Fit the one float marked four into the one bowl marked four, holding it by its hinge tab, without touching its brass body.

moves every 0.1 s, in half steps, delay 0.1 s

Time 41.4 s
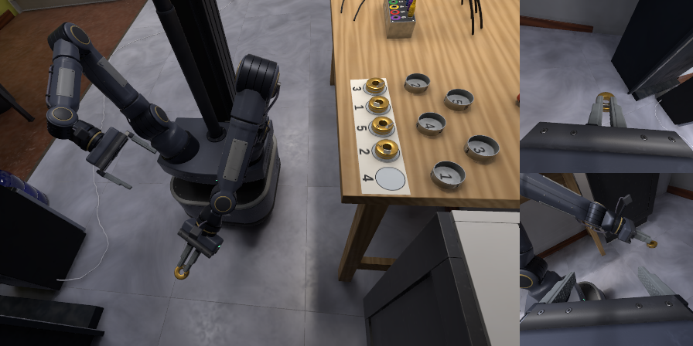C555 R391647360574560469451517414110e332598453 L414687301441555441421475556011e479602386

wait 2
R501496502 L500496500
R500492500e499492498 L500490500e502494499
R500486500e499484498 L501484502e501486497
R501478502e499476498 L501476502e499476498
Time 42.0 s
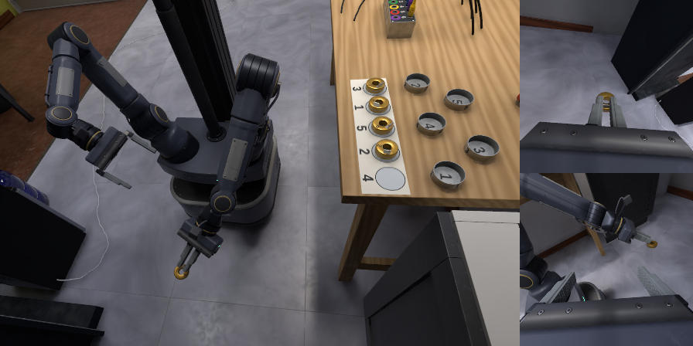C555 R391646360574560469451517415110e332598453 L414686301441555441421475556011e479602386

R501472502e500472500 L501472502e499472498
R499464503e500466500 L500464500e499466498
R498458501e500460500 L500458500e499460498
R501452502e500456500 L500452500e500456500
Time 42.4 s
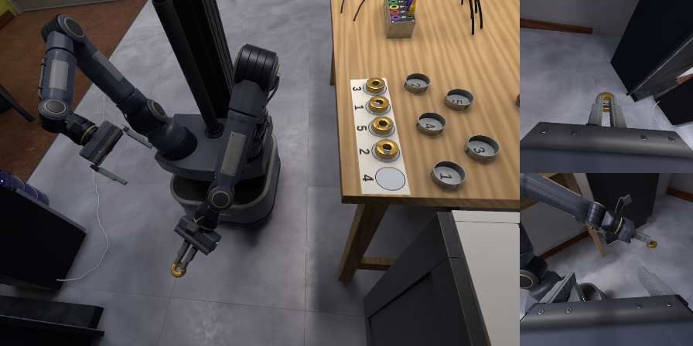C555 R391640360574560469451517415110e332592453 L414679301441555441421475556011e479596386

R501448502e500456500 L501448502e502454503
R501444502e500456500 L501444502e504454507
R501452502e500458500 L501450502e501456502
R501456502e500456500 L500452500e500456500
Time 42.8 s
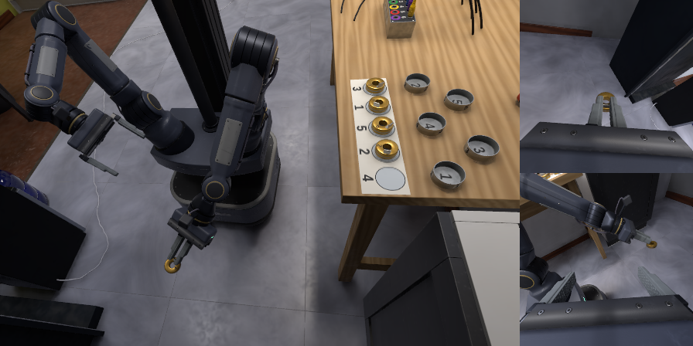C555 R391629360574560469451517414110e332583454 L414669301441555441421475556011e480586387

R499458503e500456500 L498456501e499456498
R498454501e500456500 L500454500e499456498
R500456500e500456500 L501456502e500456500
R501454502e502456499 L501452502e500456500
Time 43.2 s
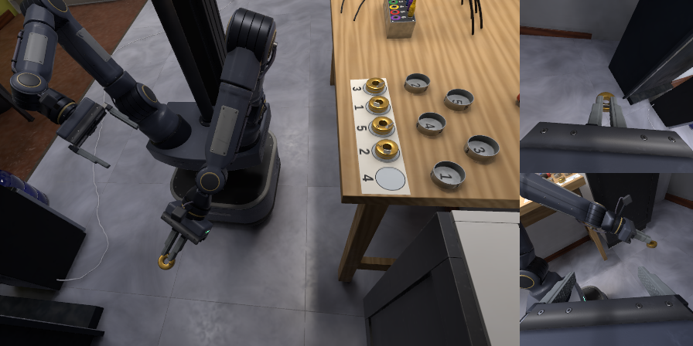C555 R391620360574560469451517415110e332574454 L414660301441555441421475556011e480577387

R501456502e500456500 L501456502e500456500
R499454503e500456500 L500454500e500458500
R501456502e500456500 L500456500e501458497
R501456502e500456500 L501456502e499456498
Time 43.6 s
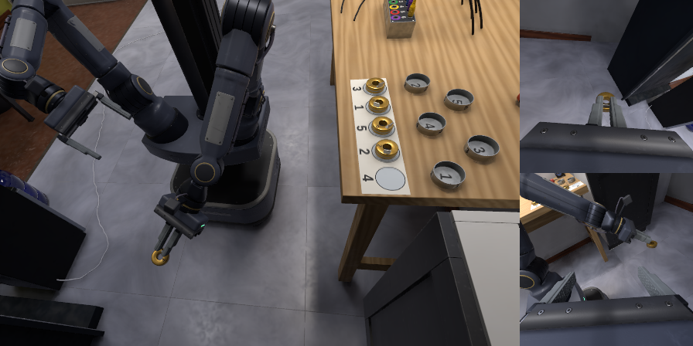C555 R391611360574560469451517414110e332565454 L414650301441555441421475556011e480568387

R501456502e499456498 L499454503e500456500
R501456502e500456500 L499454503e500458500
R501456502e502456499 L500456500e499458498
R498458501e500458500 L501458502e499458498
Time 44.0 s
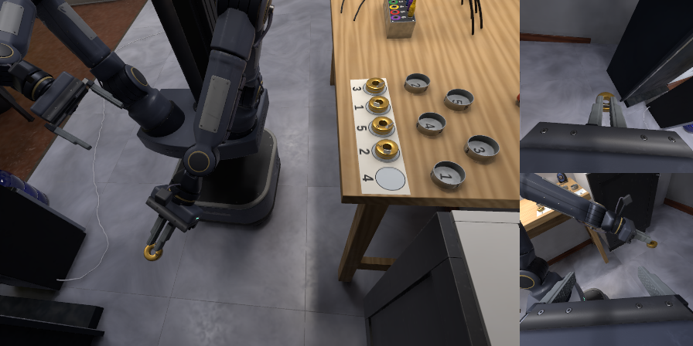C555 R391602360574560469451517414110e332556454 L414641301441555441421475556011e480559387

R498454501e500456500 L500452500e500456500
R501454502e500456500 L501454502e500456500
R501456502e500456500 L501456502e499458498
R501454502e500456500 L501454502e500456500
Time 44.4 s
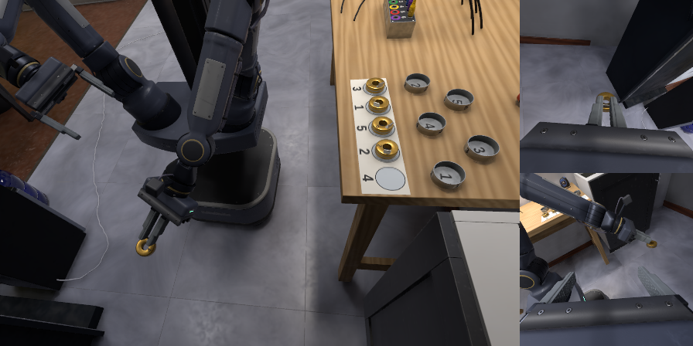C555 R391593360574560469451517415110e332547454 L414632301441555441421475556011e480550387

R501456502e500456500 L500456500e500458500
R501458502e500458500 L500456500e499458498
R499460503e500456500 L499458503e499458498
R499456503e500456500 L499454503e500456500
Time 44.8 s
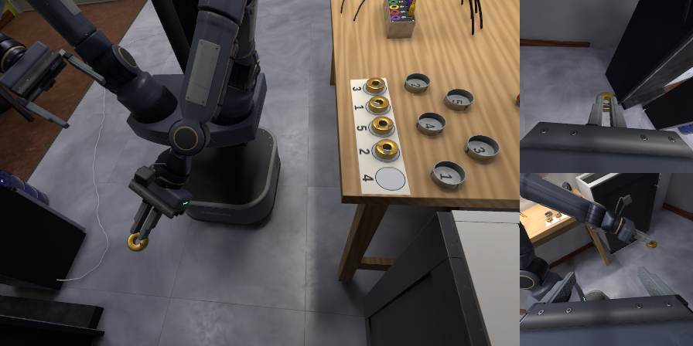C555 R391584360574560469451517415110e332538454 L414623301441555441421475556011e480541387

R501452502e500456500 L501454502e500456500
R501454502e499456498 L501454502e499456498
R501456502e499456498 L501456502e501456497
R501454502e500456500 L501454502e502456499
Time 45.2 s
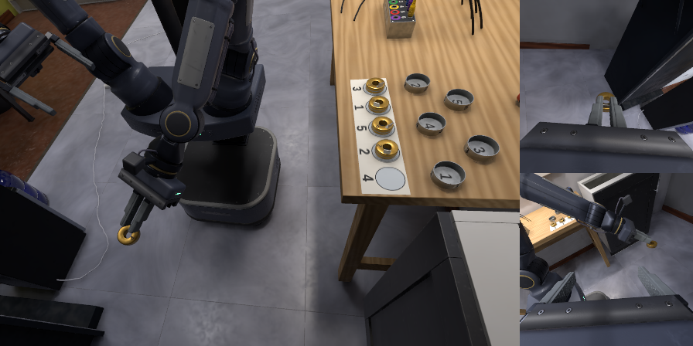C555 R391575360574560469451517415110e332529454 L414614301441555441421475556011e480532387

R501454502e502456499 L500454500e500456500
R499456503e502456499 L498454501e499458498
R499456503e500456500 L499456503e499456498
R501456502e500456500 L501456502e499456498
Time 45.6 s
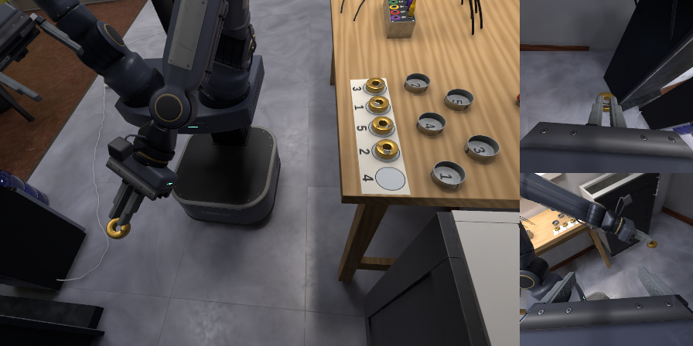C555 R391566360574560469451517414110e332520454 L414605301441555441421475556011e480523387

R501456502e500458500 L501456502e500458500
R501456502e500456500 L501454502e500458500
R499456503e500456500 L501454502e500456500
R499458503e500456500 L501456502e499458498
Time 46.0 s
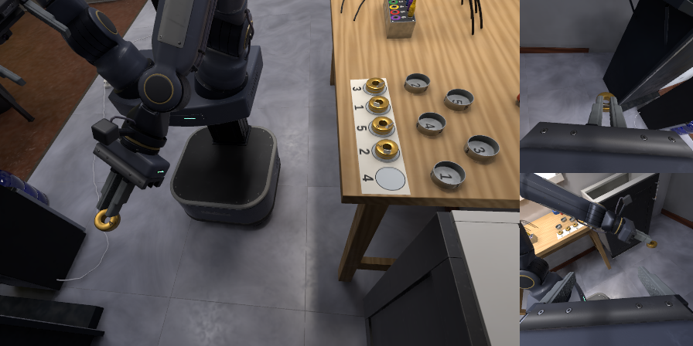C555 R391557360574560469451517414110e332511454 L414596301441555441421475556011e480514387

R500460500e501456497 L498460501e498458497
R501464502e501456497 L499464503e498460492
R501472502e501462497 L501472502e498466492
R501478502e500474500 L501480502e498476497
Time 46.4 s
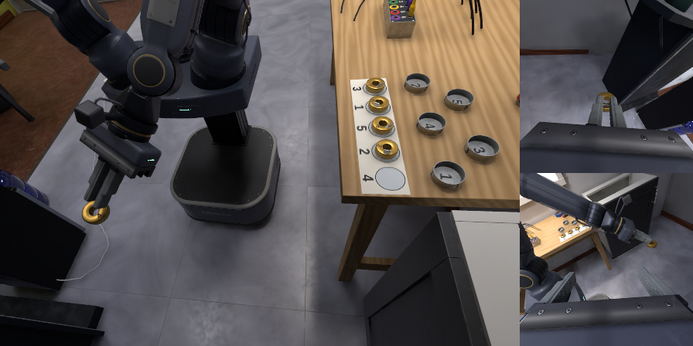C555 R391549360574560469451517415110e332502453 L414589301441555441421475556011e480505386

R501488502e500488500 L501488502e499488498
L499492503
R499496503
hold
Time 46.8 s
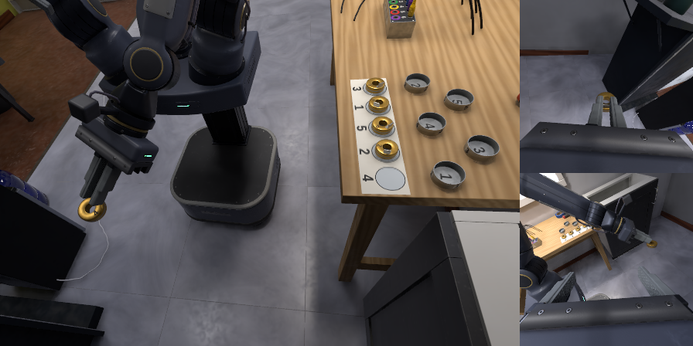C555 R391547360574560469451517414110e332498453 L414587301441555441421475556011e479502386

hold
hold
L514498503
L528496504500498500500
L546496507499494498500
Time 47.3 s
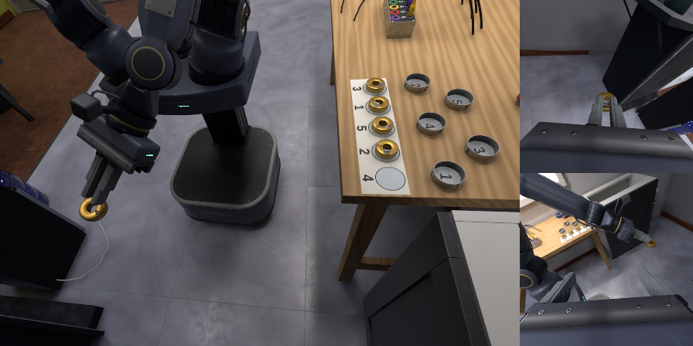C555 R391547360574560469451517415110e332498453 L416587301441555441421475556011e480502386

L562494509498490497500
L580494512498486497500
L592494512498482497500
R501498502 L599494513500480496500
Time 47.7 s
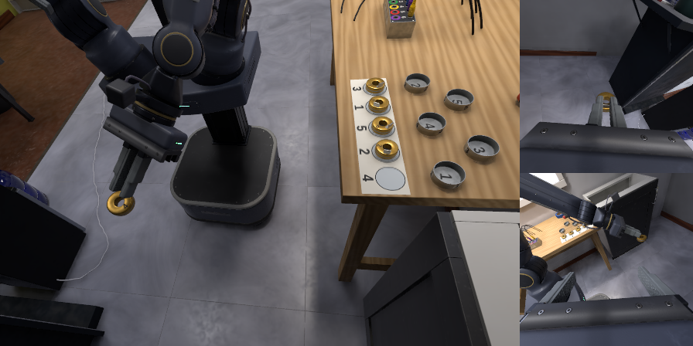C555 R391547360574560469451517414110e332498453 L430586303447555436416477549011e484500392

L600492514499480494500
L603492515499480494500
L603494515497478495500
L599496517497478495500
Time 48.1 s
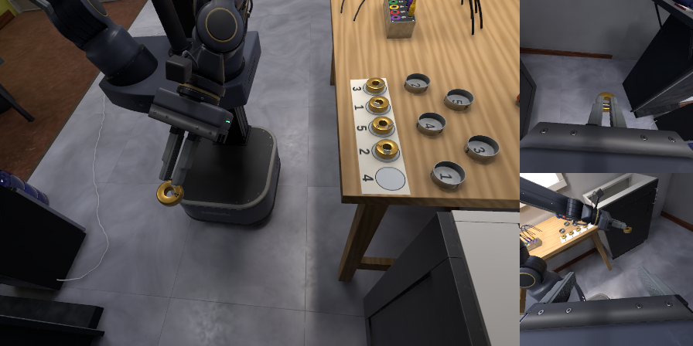C555 R391547360574560469451517414110e332498453 L451585306459556428409481537011e488498402

L601494521499478494500
L598496523500480496500
L602496522499480494500
L602498525497480495500
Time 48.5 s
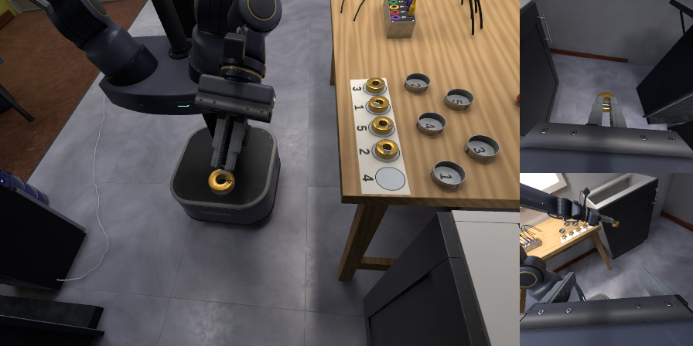C555 R391547360574560469451517414110e332498453 L472584310472557422404485523011e490497411

L596498528497480495500
L596500531499478494500
L597500533499478494500
L594502536498480497500
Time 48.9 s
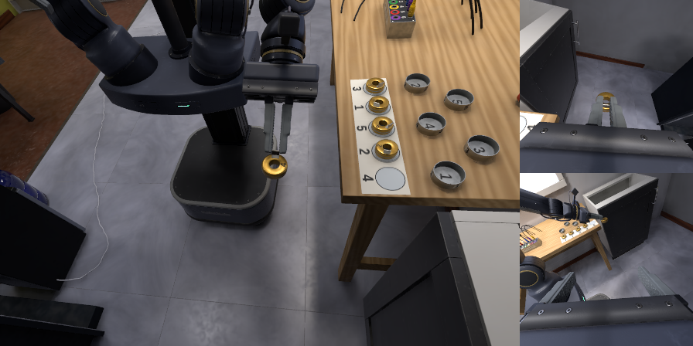C555 R391547360574560469451517414110e332498453 L492584315487556418401489509011e490497418

L594504539498480497500
L592506545499478494500
L590508548499478494500
L589508551499480494500
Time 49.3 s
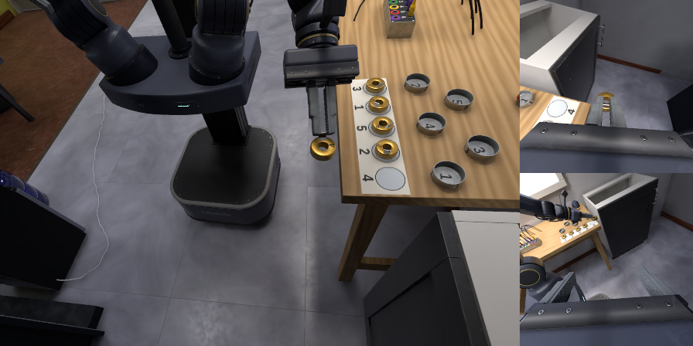C555 R391547360574560469451517414110e332498453 L512585324501555417400492494011e489496422

L589510554499480494500
L586510553499480494500
L587510555497478495500
L586512553497478495500
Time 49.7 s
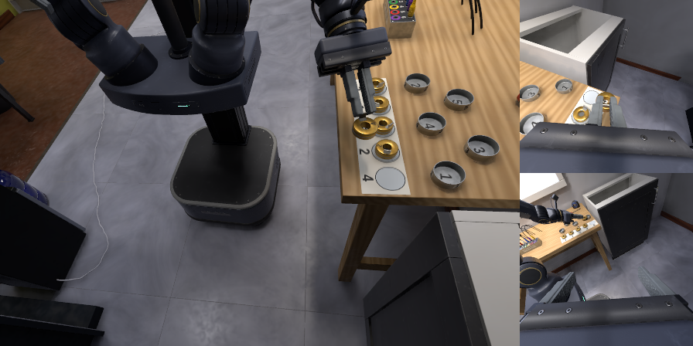C555 R391547360574560469451517414110e332498453 L530588334515554417402496480011e489496422

L586516553499478494500
L582522551499480494500
L576528548498482497500
L565530542498486497500
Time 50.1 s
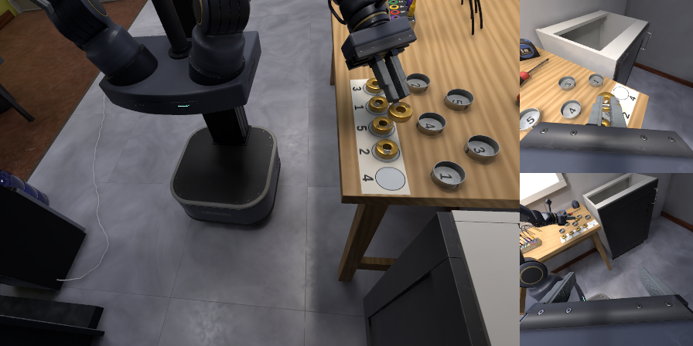C555 R391547360574560469451517414110e332498453 L547592345529552420406499466011e490497416

L552528532499492498500
L535522523
L524514516500498500500
L510506508
